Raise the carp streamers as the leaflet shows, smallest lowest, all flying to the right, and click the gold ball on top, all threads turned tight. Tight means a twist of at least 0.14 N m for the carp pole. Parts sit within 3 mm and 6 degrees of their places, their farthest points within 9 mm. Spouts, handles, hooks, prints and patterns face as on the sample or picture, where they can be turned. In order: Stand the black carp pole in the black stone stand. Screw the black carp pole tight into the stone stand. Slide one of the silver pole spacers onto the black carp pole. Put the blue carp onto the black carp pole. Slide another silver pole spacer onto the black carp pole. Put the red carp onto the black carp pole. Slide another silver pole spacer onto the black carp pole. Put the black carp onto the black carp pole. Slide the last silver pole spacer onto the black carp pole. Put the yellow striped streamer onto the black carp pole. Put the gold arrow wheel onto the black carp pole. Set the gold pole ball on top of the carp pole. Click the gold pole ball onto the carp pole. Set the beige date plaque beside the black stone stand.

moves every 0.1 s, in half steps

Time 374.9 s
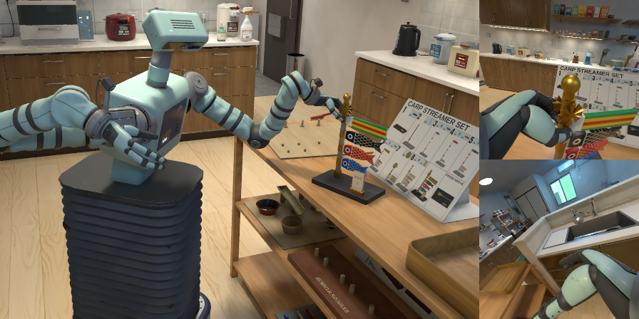C522 R462590494585540535529521407081t513490603i518589604m503590605e356599530 L592617642559564452437500422014t512475604i521449606m505448605e524649679

L497496501500498500500
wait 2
Lt500495499i499504499m500503499
Lt501500500i500501500m500501500
Lt500501500i500499500m500499500
Lt500502500i500498500m500498500
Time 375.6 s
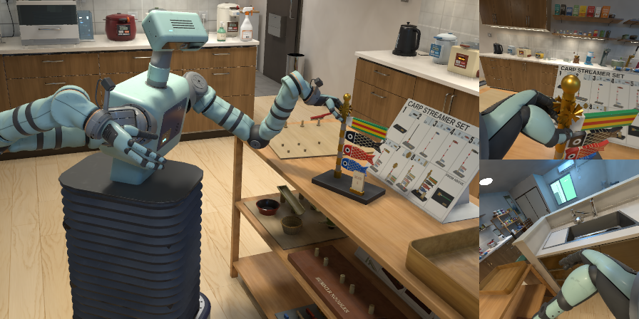C522 R462590494585540535529521407081t513490603i518589604m503590605e356599530 L592617642560564452438500422016t512476604i521448607m505446606e524649679

L497498501t500502500i500498500m500498500
Lt500503500i500497500m500498500
Lt500504500i499492499m500496499
Lt500502500i499495499
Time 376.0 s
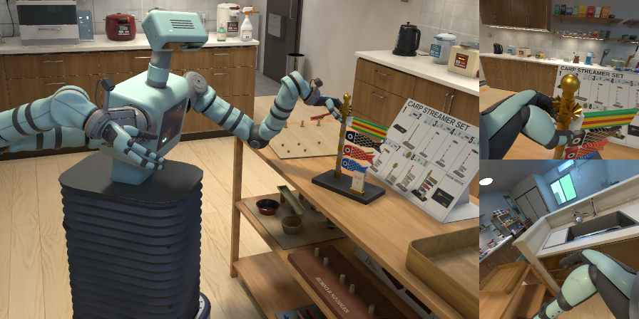C522 R461590494585540535529521407081t513490603i518589604m503590605e356599530 L592617642560564452438500422023t512479604i521444606m505443606e524649679

hold
hold
L494494506t501503500i500498500m500497500
L487490511
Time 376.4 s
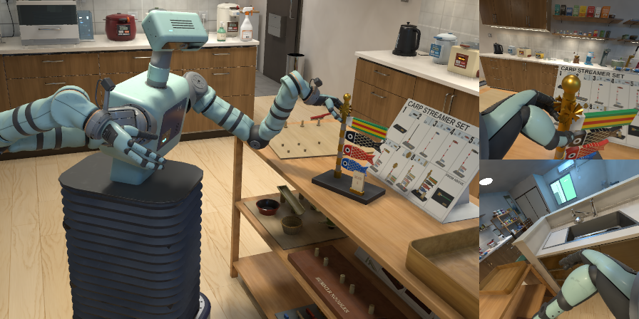C522 R462590494585540535529521407081t513490603i518589604m503590605e356599530 L592616642560564452438500422029t512481604i520440606m505440605e524649679

L478482520
L466472529
L466472529t500501500
L474478522e498500487
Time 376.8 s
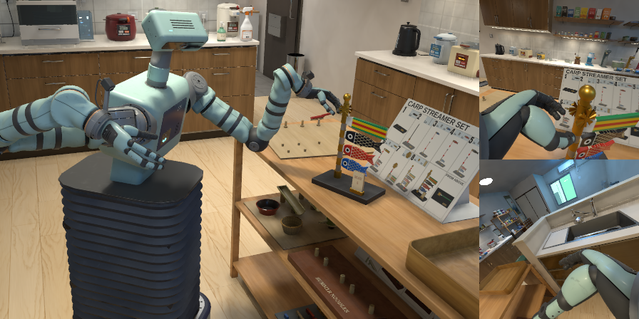C522 R461590494585540535529521407081t513490603i518589604m503590605e356599530 L585612647560564452437500422032t513483604i520439606m505438605e522650675

L485486515e500498496
L493494508
hold
hold
hold
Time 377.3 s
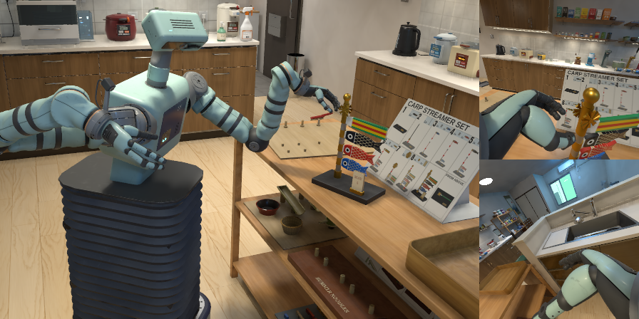C522 R462590494585540535529521407081t513490603i518589604m503590605e356599530 L584611648560564452438500422032t513483604i520439606m505438605e522650674

L504490497t500505500i500494500m500495500
L511484492500502500500t500506500m500494500
L516482488500504500500
L518482487
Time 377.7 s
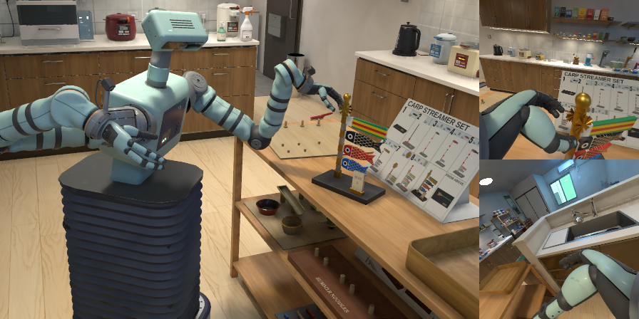C522 R461590494585540535529521407081t513490603i518589604m503590605e356599530 L587608646559565451436500423043t513488604i520433606m505433605e524647674

L518488487500502500500
L519494486
L519500486
L517500491e507490516
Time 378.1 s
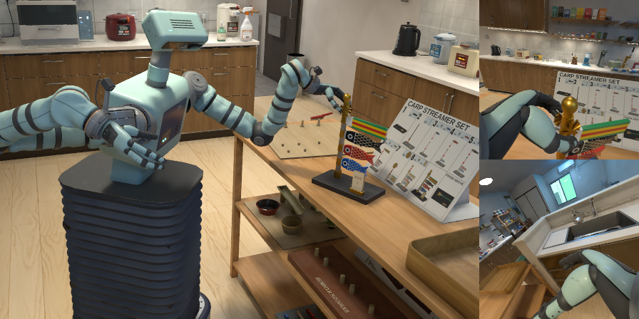C522 R461590494585540535529521407081t513490603i518589604m503590605e356599530 L591608643558565451436500423043t513489604i520433606m505432605e526644674

L509498496
hold
hold
Lt500497500i500503500m500503500
Lt500494500i500505500m500505500
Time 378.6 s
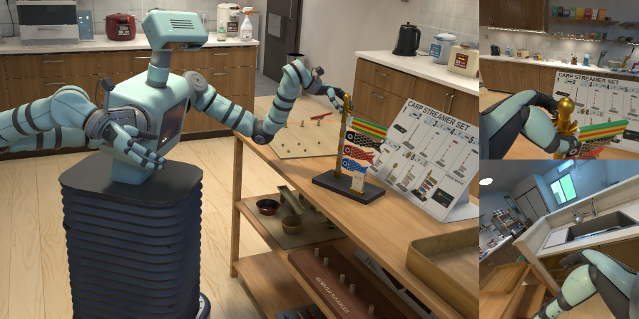C522 R461590494585540535529521407081t513490603i518589604m503590605e356599530 L593608642558565451436500423041t513487604i520434606m505434605e527643675

Li500505500
Lt500496500i500506500m500505500
Lt500496500i500506500m500505500
Lt500496500i500506500m500505500
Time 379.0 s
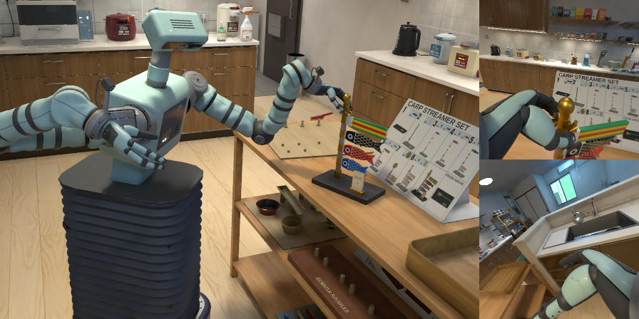C522 R461590494585540535529521407081t513490603i518589604m503590605e356599530 L593608642558565451436500423029t513482604i520441606m505440605e527643675

Lt500496500i500506500m500505500
Lt500496500i500501499m500505500
Lt500499500i499503499m500501500
Lt500495499i499505499m500501499
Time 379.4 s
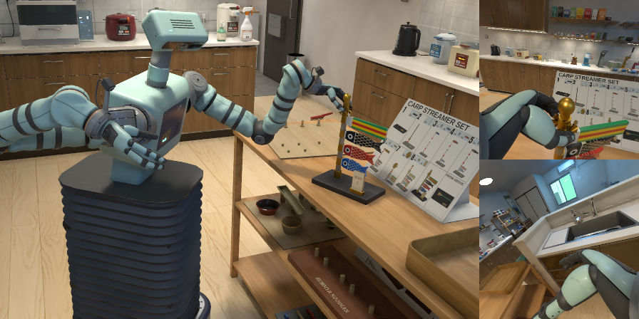C522 R462590494585540535529521407081t513490603i518589604m503590605e356599530 L593608642558565451436500423026t513481605i520443605m506442606e527643675

Lt500492498i499506499m500503498
L498498503500506500500
L498496503500510500500t501492498i499506499m500504499
L498496503498512499500
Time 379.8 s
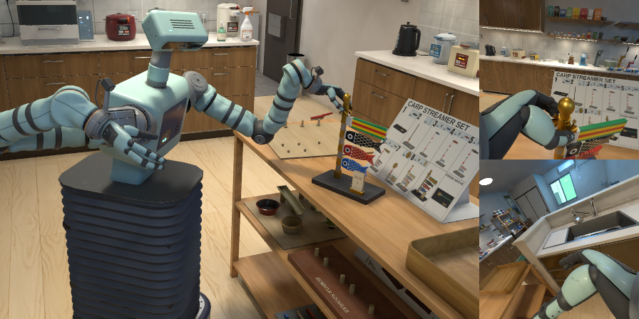C522 R462590494585540535529521407081t513490603i518589604m503590605e356599530 L593608642556565448432500427024t513480604i520444606m506443605e527643677

L498496503498512499500
L498496503500508500500
hold
hold
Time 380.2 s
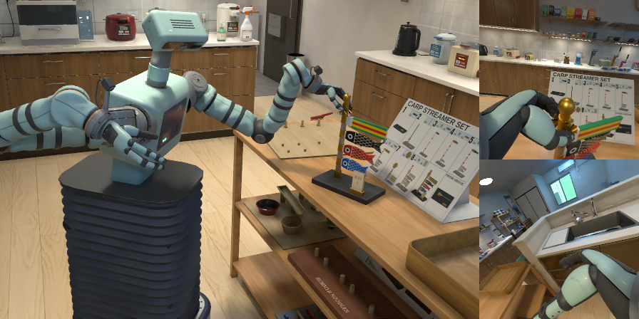C522 R462590494585540535529521407081t513490603i518589604m503590605e356599530 L593608642553565445429500430024t513480604i520444606m506443605e527643679

L497498501500498500500
hold
L497496501500496500500
Lt501494499i500505499m499503499
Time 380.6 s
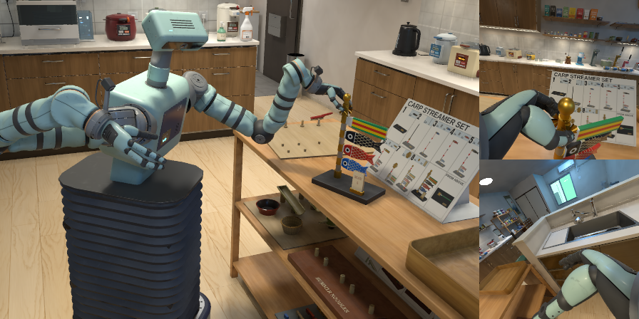C522 R462590494585540535529521407081t513490603i518589604m503590605e356599530 L593608642555565447430500428024t513480604i520444606m506443605e527643678

L497496501500498500500t500498500i500502500m500501500
Lt500501500i500499500m500499500
Lt500501500i500499500m500499500
Lt500502500i500498500m500498500
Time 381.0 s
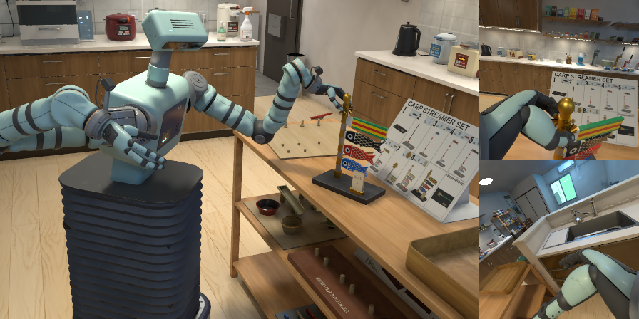C522 R461590494585540535529521407081t513490603i518589604m503590605e356599530 L593608642555565447431500428027t512481604i520442606m506441605e527643677

Lt500503500i500498500m500498500
Lt500506500i499493500m500495500
L498498503t500507500i499490499m500492500
Li500493499
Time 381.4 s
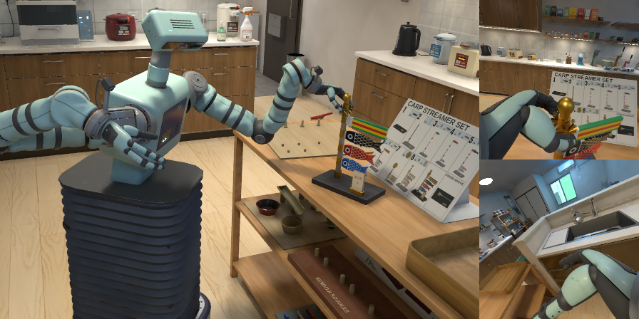C522 R461590494585540535529521407081t513490603i518589604m503590605e356599530 L593608642555565447431500428040t512487604i520434606m506435606e527643677

hold
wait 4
L498496503
L492496510
L483494518
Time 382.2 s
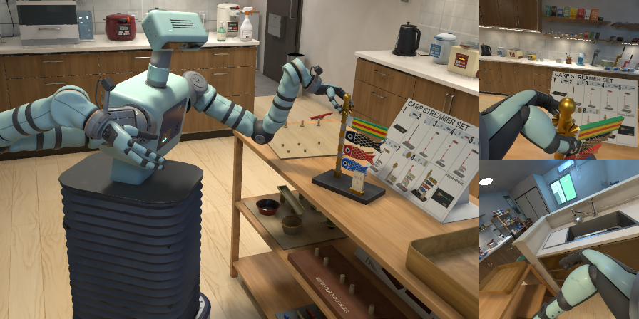C522 R462590494585540535529521407081t513490603i518589604m503590605e356599530 L592607642555565447431500428044t512489604i520432605m506432606e527644677

L470490529
L463488537e491514500
L470490534
L480494523
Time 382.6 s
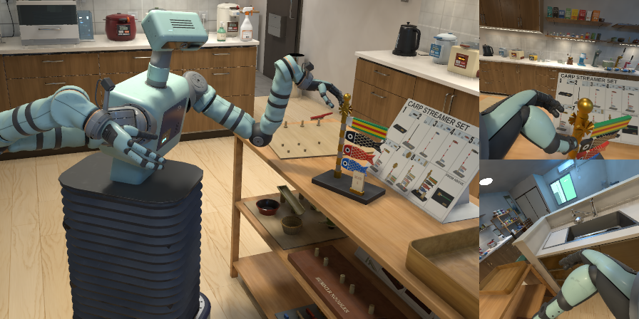C522 R461590494585539535529521407081t513490603i518589604m503590605e356599530 L586606648555564447431500428044t512489604i520432605m506432606e525646677

L489496512
hold
hold
hold
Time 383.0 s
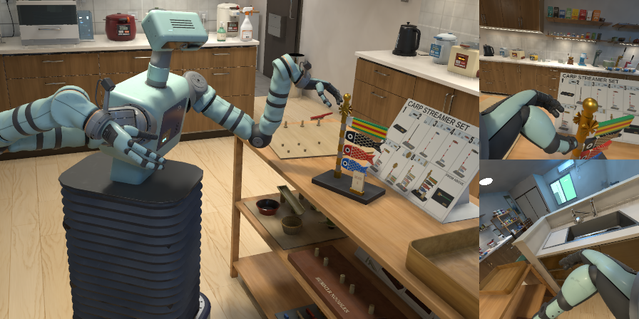C522 R462590494585540535529521407081t513490603i518589604m503590605e356599530 L584606650555565447431500428044t512489604i520432605m506432606e525647676

L499512502t500496500i500503500m500503500
L497532501t500494500i500505500m500505500
L498562503500498500500i500505500m500505500
L499586502i500501500m500502500e460550564
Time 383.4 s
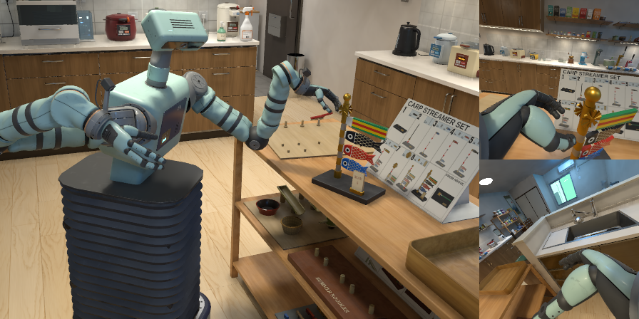C522 R461590494585540535529521407081t513490603i518589604m503590605e356599530 L584614650555565448431500428035t512484604i520436605m506436606e521652681

L498600499498498499500t501493499i500503500m500503499e451550571
L497606501498498499500t500499500i500501500m500501500e448546565
L497602501500498500500t500496499i500503499m500504499e448538556
L498594499t500502500i500501500m500500501e454528545
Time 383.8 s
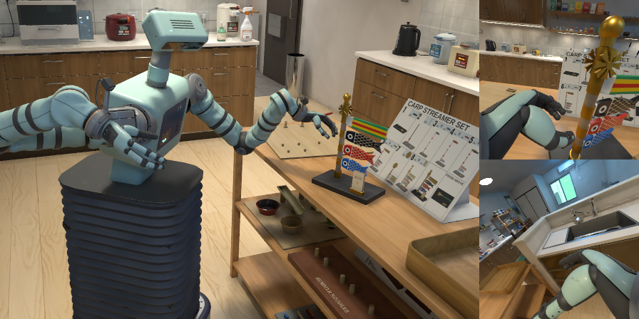C522 R461590494585540535529521407081t513490603i518589604m503590605e356599530 L584637649557564449433500426029t513481604i520439605m506439605e510662695

L498570499i500499500m500499500e466518532
L497544501i500499500m500499500e479512518
L499518502e492504507
L499502502e499500502
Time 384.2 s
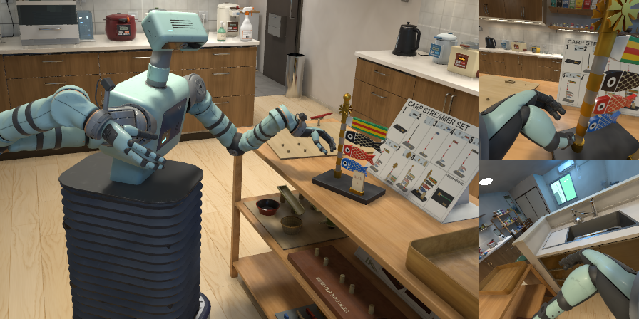C522 R461590494585540535529521407081t513490603i518589604m503590605e356599530 L584648649557564449433500426031t513482604i520438605m506439605e505665700

hold
hold
L508504493500498500500
L518512485
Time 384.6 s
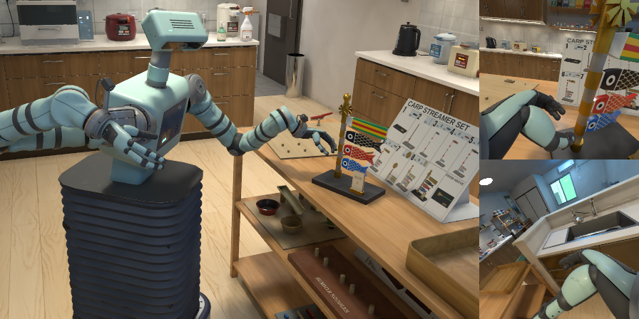C522 R461590494585540535529521407081t513490603i518589604m503590605e356599529 L586649648557565449433500426031t513482604i520438605m506439605e505665699

L526518478
L530520475498500499500
L525518480
L516510488e511492497
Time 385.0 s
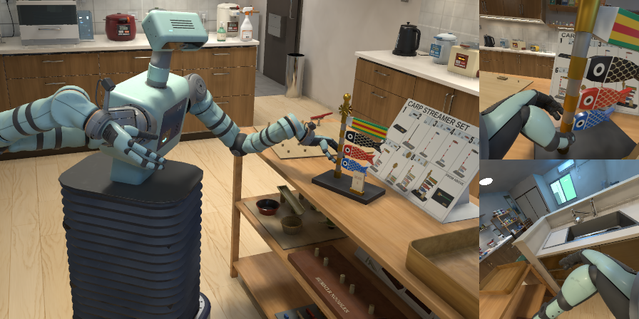C522 R462590494585540535529521407081t513490603i518589604m503590605e356599530 L592654643557564449433500426031t513482604i520438605m506439605e508664696

L506504494
hold
hold
Lt500498500i500501500m500503500
Lt500496500i500504500m500505500
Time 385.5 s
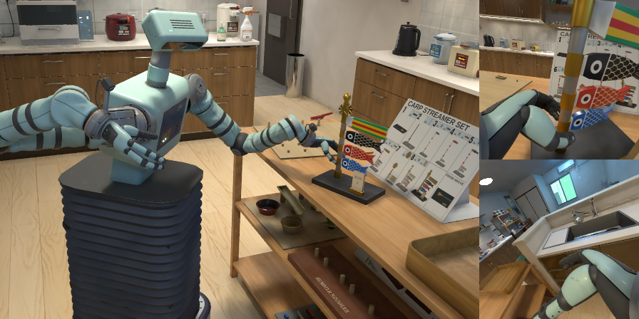C522 R461590494585540535529521407081t513490603i518589604m503590605e356599530 L592654642557564449433500426029t513482604i520439605m506440605e508663696

hold
Lt500497500i500504500m500505500
Lt500497500i500504500m500505500
Lm500505500
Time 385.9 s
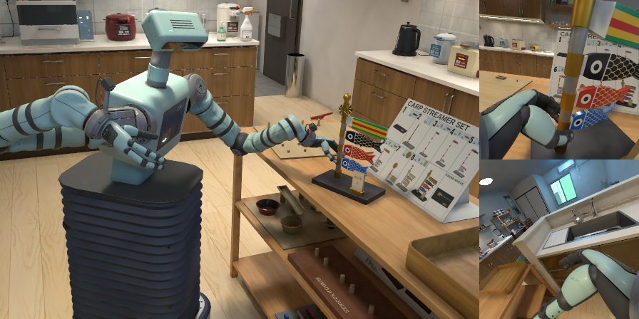C522 R461590494585540535529521407081t513490603i518589604m503590605e356599530 L592654642557564449433500426020t513478604i520444605m506446605e508663696

Lt500497500i500504500m500503500
Lt500497501i500504501m500499500
Lt500497500
Lt500502500i500503500
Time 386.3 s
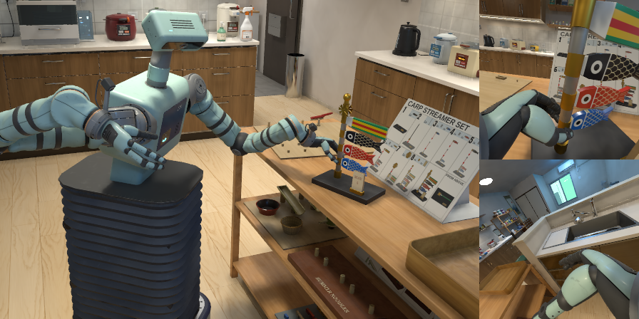C522 R461590494585540535529521407081t513490603i518589604m503590605e356599530 L592654642557564449433500426017t513476605i520447606m506445606e508663696

Lt500497499m500504499
Lt500492498i499504498m500506498
Lt501489497i499505498m499507498
L499496502500502500500
L499496502500504500500t501490497i499505498
L498496503500506500500m500506498
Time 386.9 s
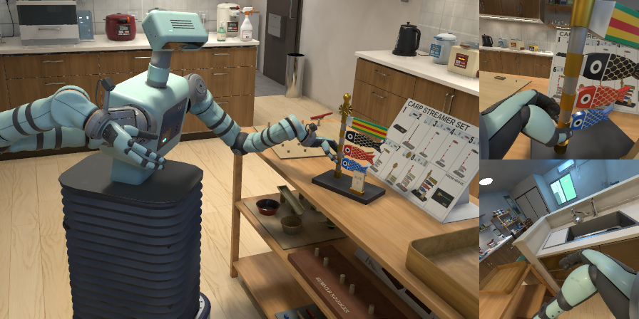C522 R462590494585540535529521407081t513490603i518589604m503590605e356599530 L593654642556564448432500427014t513475604i520448605m505447605e509663697

L498496503500506500500
hold
hold
hold
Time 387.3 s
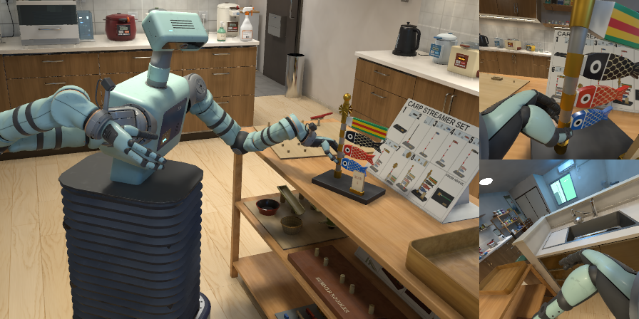C522 R462590494585540535529521407081t513490603i518589604m503590605e356599530 L593654642555564447430500428015t513475604i520448605m505448605e509662698

L499496502498504499500
L499498502498506499500
hold
L498496503
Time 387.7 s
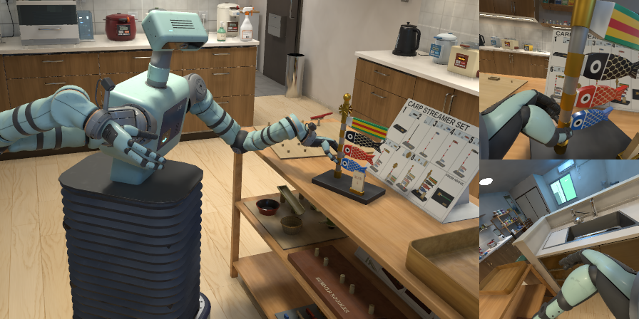C522 R461590494585540535529521407081t513490603i518589604m503590605e356599530 L593654642554564445428500430014t513475604i520448605m505448605e508662699

hold
Lt499490497
Lt500492498i500503499m500504498
Lt500497500i500501500m500501500
Lt500501500i500499500m500499500
